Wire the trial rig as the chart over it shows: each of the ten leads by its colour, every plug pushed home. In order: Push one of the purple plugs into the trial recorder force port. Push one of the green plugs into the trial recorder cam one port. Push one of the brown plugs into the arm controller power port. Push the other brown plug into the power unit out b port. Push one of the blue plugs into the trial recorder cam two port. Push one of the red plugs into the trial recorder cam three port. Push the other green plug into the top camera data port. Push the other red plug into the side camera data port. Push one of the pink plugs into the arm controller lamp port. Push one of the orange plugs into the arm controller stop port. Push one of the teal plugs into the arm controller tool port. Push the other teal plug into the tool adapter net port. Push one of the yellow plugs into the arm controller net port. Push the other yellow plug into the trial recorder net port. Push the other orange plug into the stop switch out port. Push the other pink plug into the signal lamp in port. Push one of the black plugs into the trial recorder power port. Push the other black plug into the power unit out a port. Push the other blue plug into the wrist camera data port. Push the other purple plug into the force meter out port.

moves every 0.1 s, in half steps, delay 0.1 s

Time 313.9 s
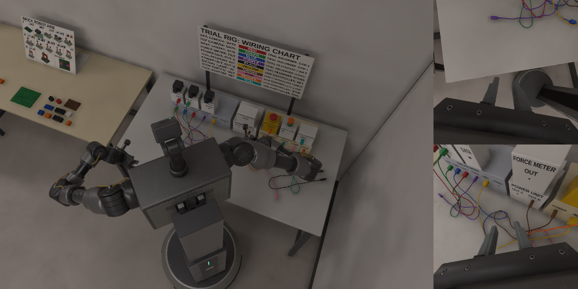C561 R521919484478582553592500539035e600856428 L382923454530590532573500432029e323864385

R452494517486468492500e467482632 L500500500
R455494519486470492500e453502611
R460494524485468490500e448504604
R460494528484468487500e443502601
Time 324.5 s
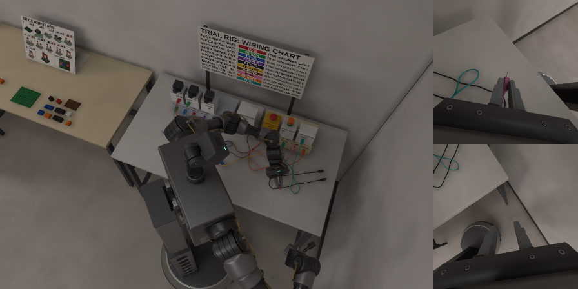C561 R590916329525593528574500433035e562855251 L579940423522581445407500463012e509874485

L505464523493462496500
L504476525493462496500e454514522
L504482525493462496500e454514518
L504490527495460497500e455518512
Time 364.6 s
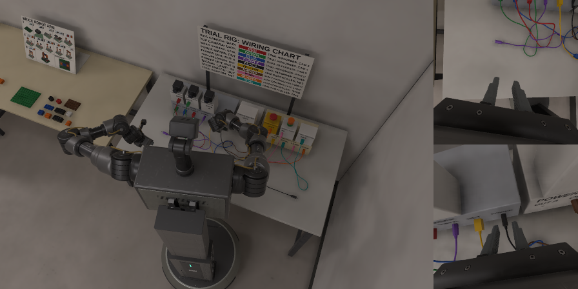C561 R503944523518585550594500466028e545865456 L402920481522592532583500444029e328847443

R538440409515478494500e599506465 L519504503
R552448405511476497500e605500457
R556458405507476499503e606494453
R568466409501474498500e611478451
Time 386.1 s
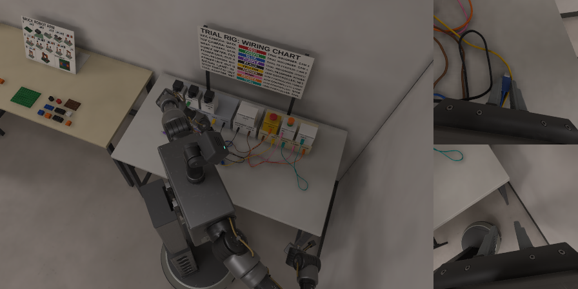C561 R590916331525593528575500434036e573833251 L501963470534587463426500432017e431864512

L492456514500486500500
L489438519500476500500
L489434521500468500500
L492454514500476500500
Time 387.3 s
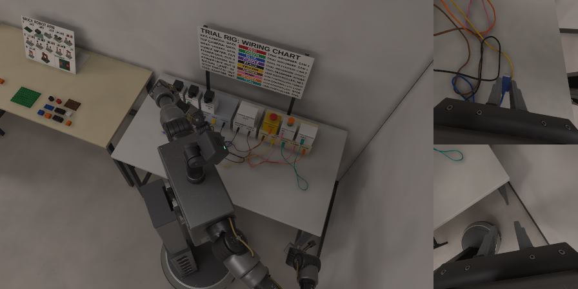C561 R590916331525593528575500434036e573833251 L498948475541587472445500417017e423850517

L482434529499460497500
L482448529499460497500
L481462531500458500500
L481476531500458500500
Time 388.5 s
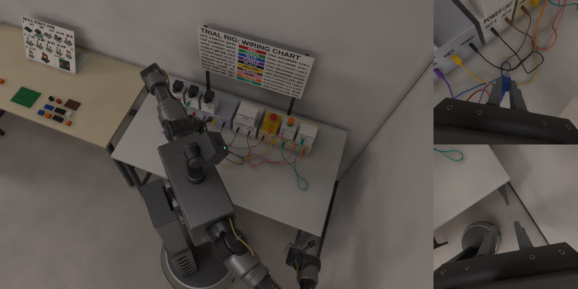C561 R590916331525593528575500434036e573833251 L485929495547587515531500405017e417826521

L477494533500458500500
L479494534500458500500
L480494537500460500500
L481494542502460501500
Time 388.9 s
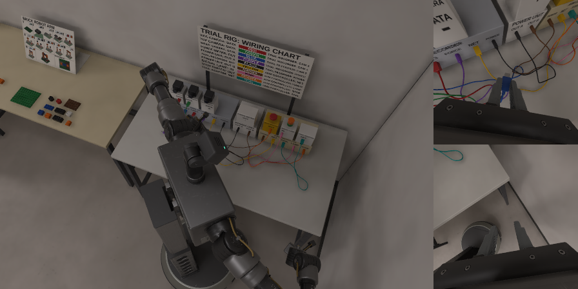C561 R590916331525593528575500434036e573833251 L481927502541587528557499418017e417825522

L484496550502460501500
L488496560500460500500
L491494566500460500500
L495494568499460502500
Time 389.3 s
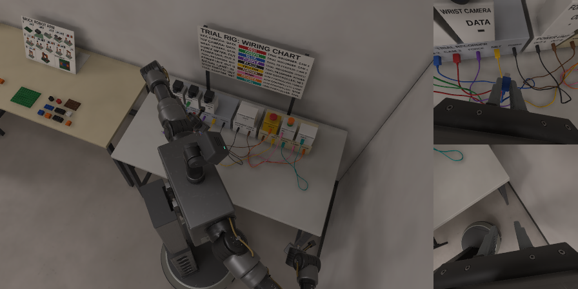C561 R590916331525593528575500434036e573833251 L478926513532586539578500437017e419821523

L496494571499460502500
L496494566500466500500
L499494561500474500500
L503496549500484500500
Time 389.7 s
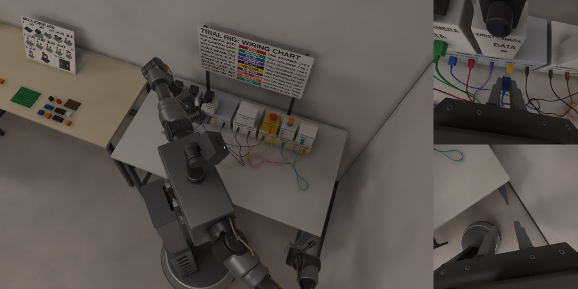C561 R590916331525593528575500434036e573833251 L478925525522587545590500457017e420820524

L504498534
L505500516
hold
hold
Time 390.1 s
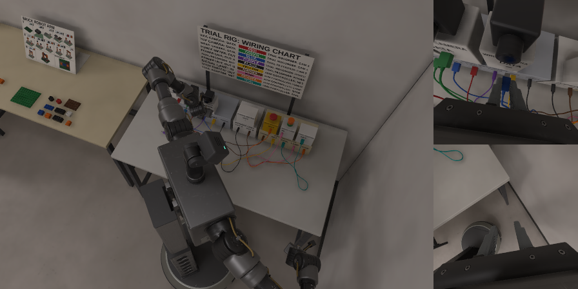C561 R590916331525593528575500434036e573833251 L478925533519587546593500463017e421820524

hold
hold
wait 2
L501498507
L502498513
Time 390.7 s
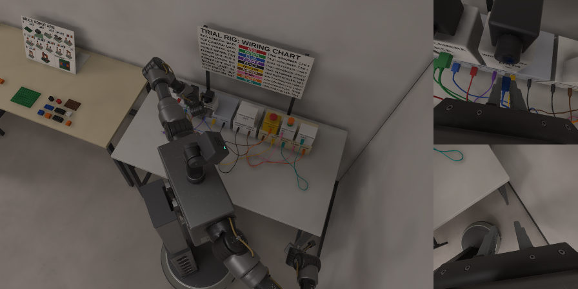C561 R590916331525593528575500434036e573833251 L479925533519587546593500463017e421820524

L503498515
L506498515
L507498517
L506500519
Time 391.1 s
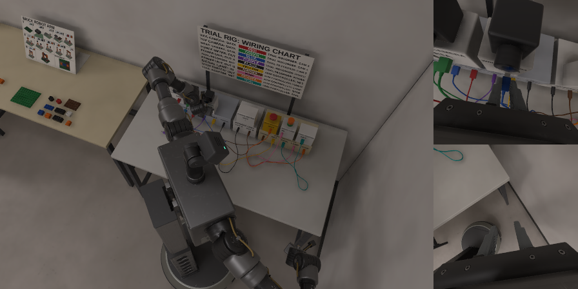C561 R590916331525593528575500434036e573833251 L479925536519587546593500463017e421819524

L507500520
L508500523
L508500523
L506500522504498500500
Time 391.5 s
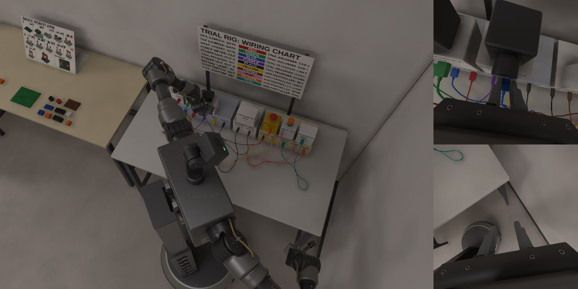C561 R590916330525593528575500434036e573833251 L480925538518587545593500463017e421820524

L505500516
hold
hold
L502500505
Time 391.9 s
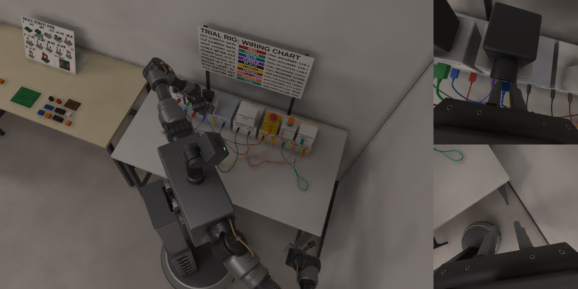C561 R590916330525593528575500434036e573833251 L480925538518587545593500463017e421821524

L496500498
L497500496
hold
hold
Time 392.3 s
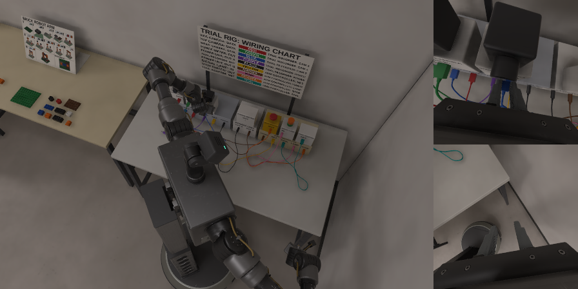C561 R590916331525593528575500434036e573833251 L480925538518586547593500464017e421820524

hold
hold
L497500496498500499515
L497500496498500499513
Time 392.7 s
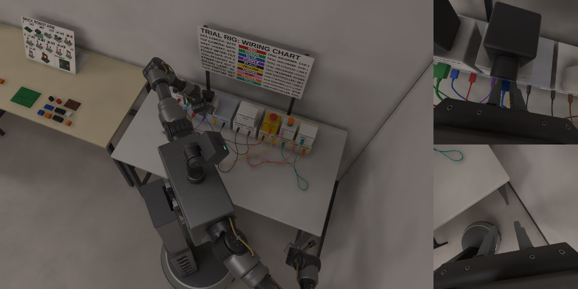C561 R590916331525593528575500434036e573833251 L480925538518586547593500464017e421820524

hold
hold
hold
hold
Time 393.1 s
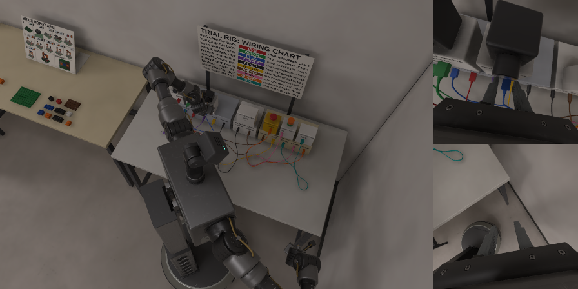C561 R590916331525593528575500434036e573833251 L480925538518587547593500464030e421820524

L498498492500500500507
L495496477502500501500
L497496460504500500514
L506494447509502496500
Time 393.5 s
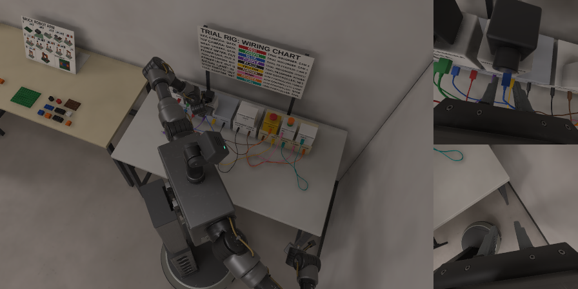C561 R590916331525593528575500434036e573833251 L479924535518586547593500464039e421820524

L518494437513502493500
L529492434515500494500
L538492434515500494500
L543492437515502494500e512590482
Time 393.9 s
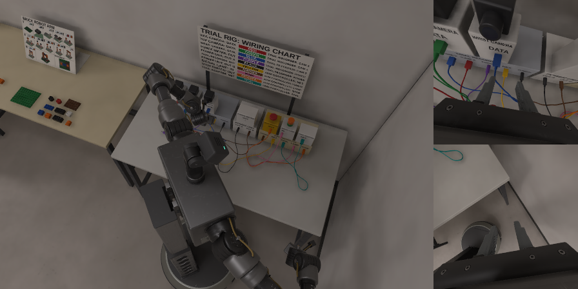C561 R590916331525593528575500434036e573833251 L484923522522581554593500463044e420828523

L542494441514502496500e515588481
L539494446512500495500
L527496460509500496500
L515496481
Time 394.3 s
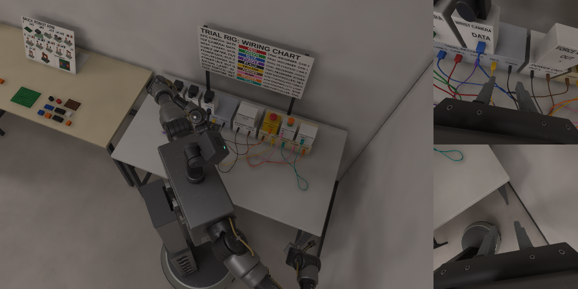C561 R590916331525593528575500434036e573833251 L491922510525575561593500462044e423846518

hold
hold
hold
B500500502
B500500510
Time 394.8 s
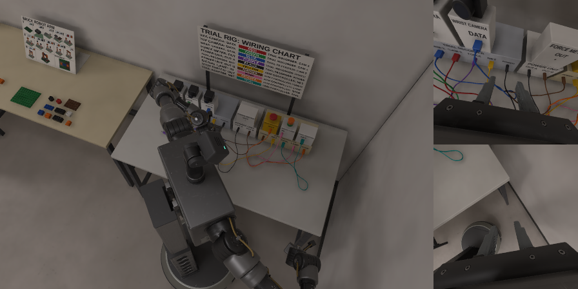C561 R590916331525593528575500434036e573833252 L493921509526574562593500462044e424850517

B500500522
L497500501 B500500534
R500498504 B500500544
B500500553
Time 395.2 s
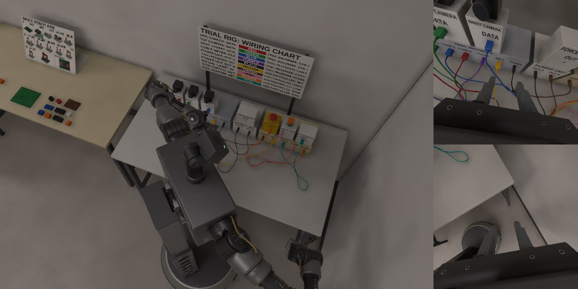C561 R592916340523593530580500440036e584833262 L482921510521574564595500469044e410850513

L497500501 B500500562
B500500567
R500500500 B500500571
B500500576
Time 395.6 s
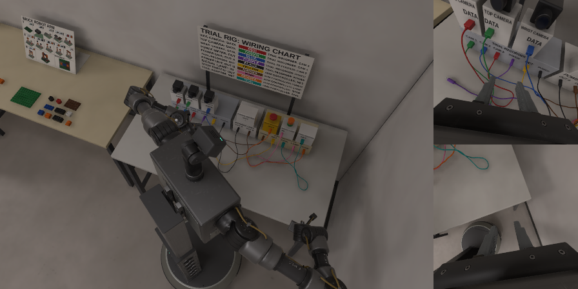C561 R595916362517593533589500454036e598833281 L458921511510574566599500485044e390850503

R499500502 B500500577
B500500576
B500500575
B500500571
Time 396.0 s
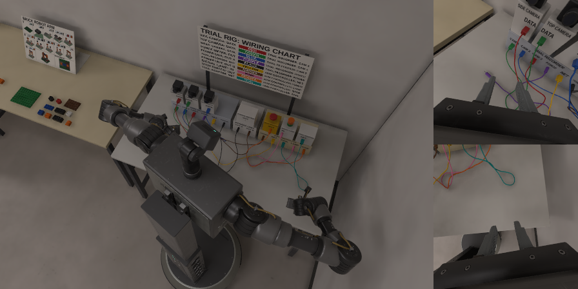C561 R592916397508593537598500479036e618833324 L421921505492574567599500512044e354850476

B500500565
B500500558
R501500498 B500500549
B500500539
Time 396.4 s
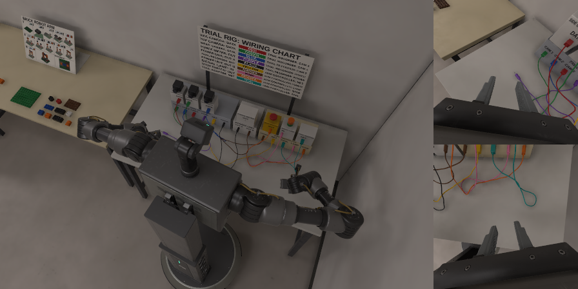C561 R586916419502593537600500496036e623833347 L398921495481574564596500529044e340850458

R502500496 L502500501 B500500530
B500500519
hold
R501500498 L503500499
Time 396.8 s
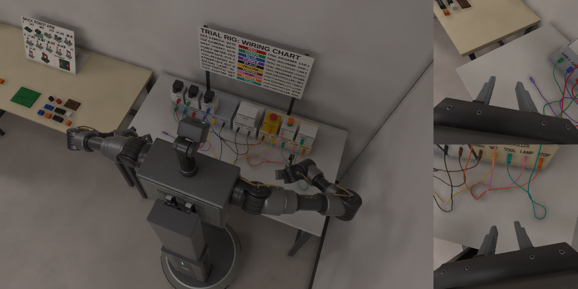C561 R580916430498593537600500506036e625833362 L386921488475574562592500538044e332850446

hold
hold
hold
hold
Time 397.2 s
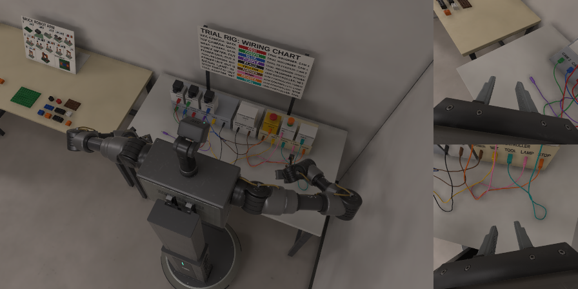C561 R581916430498593538600500506036e625833361 L386921488475574562592500538044e332850446

L513518523496500498500
L530536546492500498500
L544548565490502497500
L548552572491504495500
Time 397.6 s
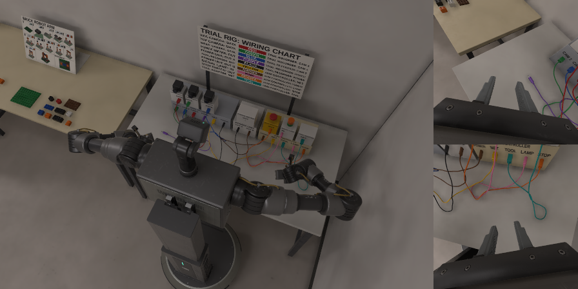C561 R580916430498593538600500505036e625833361 L389925492475576560592500538044e333855444

L549556577491502495500
L551558578491502495500
L554558577491502495500
L553558574490502497500
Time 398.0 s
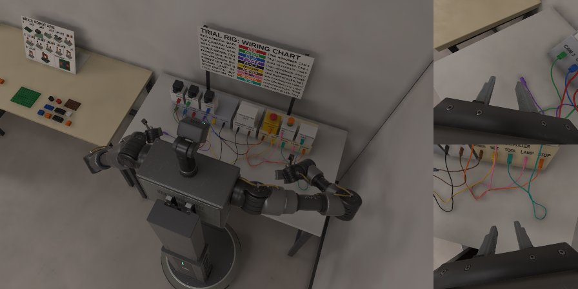C561 R580915429498593538600500505036e624833361 L400939509479581554593500537044e354885434

L548556563489504496500
L542552548489504494500
L532542529493502496500
L523532517496500498500
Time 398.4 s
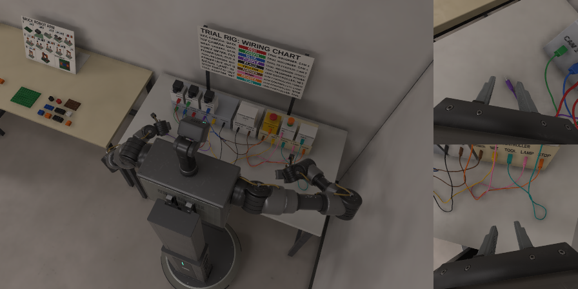C561 R581916430498593537600500505036e625833361 L409949520482585549594500535044e366891439

L512518507498500499500
hold
hold
hold
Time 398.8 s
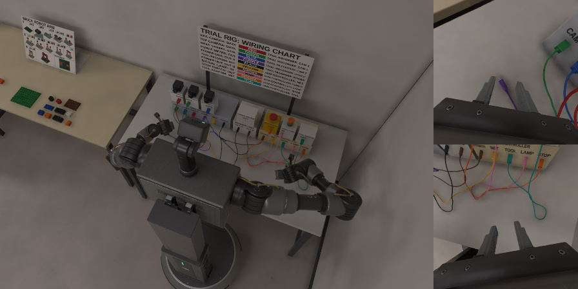C561 R580916430498593538600500505036e624833361 L412953522482586547594500535044e369891442

hold
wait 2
L497526501
L496548503
L498550504
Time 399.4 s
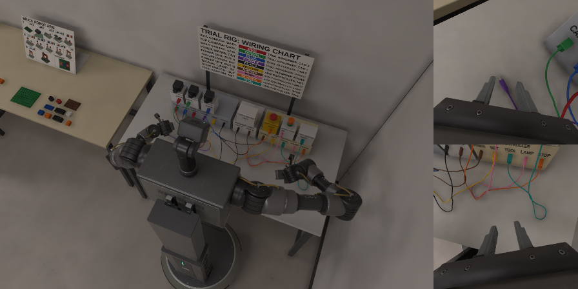C561 R581916430498593538600500505036e625833361 L412957522482587547594500535044e369891442

L499536502
L500522500
L501510498
L501504498
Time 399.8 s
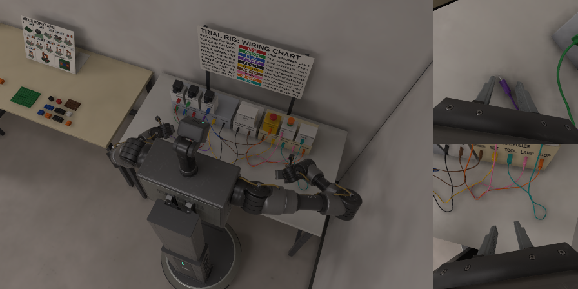C561 R581916430498593537600500505036e625833361 L411963523482586547594500535044e370891444

hold
hold
L500500500500500500460
L500500500500500500460
L500500500500500500460
